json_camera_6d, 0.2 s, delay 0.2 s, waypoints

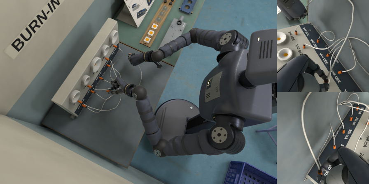R -45 -244 1166, -44 -55 71, -75 66 5, 0, tips 14 36 124, 16 58 126, 7 45 64, -10 43 57, -22 42 51. L -158 -8 985, -87 32 39, 2 79 -61, 0, tips 14 -36 125, 17 -57 126, 7 -45 64, -10 -43 57, -22 -42 52. Base. Camera 1105, 6 -33 -94
{"right": {"position": [-0.045, -0.244, 1.166], "rotation": [0.490, 0.512, 0.706, -0.752, 0.657, 0.046], "gripper": 0.000, "thumb": [0.014, 0.036, 0.124], "index": [0.016, 0.058, 0.126], "middle": [0.007, 0.045, 0.064], "ring": [-0.010, 0.043, 0.057], "little": [-0.022, 0.042, 0.051]}, "left": {"position": [-0.158, -0.008, 0.985], "rotation": [0.500, 0.525, 0.689, 0.017, 0.789, -0.614], "gripper": 0.000, "thumb": [0.014, -0.036, 0.125], "index": [0.017, -0.057, 0.126], "middle": [0.007, -0.045, 0.064], "ring": [-0.010, -0.043, 0.057], "little": [-0.022, -0.042, 0.052]}, "base": [0.000, 0.000, 0.000]}

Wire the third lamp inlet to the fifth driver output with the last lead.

{"right": {"position": [-0.095, -0.255, 1.167], "rotation": [0.645, 0.279, 0.712, -0.533, 0.831, 0.157], "gripper": 0.000, "thumb": [0.015, 0.051, 0.119], "index": [0.018, 0.043, 0.121], "middle": [0.007, 0.045, 0.063], "ring": [-0.010, 0.043, 0.056], "little": [-0.022, 0.041, 0.051]}, "left": {"position": [-0.188, -0.084, 1.010], "rotation": [0.428, 0.703, 0.568, -0.236, 0.693, -0.681], "gripper": 0.000, "thumb": [0.016, -0.051, 0.120], "index": [0.019, -0.042, 0.121], "middle": [0.007, -0.045, 0.064], "ring": [-0.010, -0.043, 0.057], "little": [-0.022, -0.042, 0.051]}, "base": [0.000, 0.000, 0.000]}
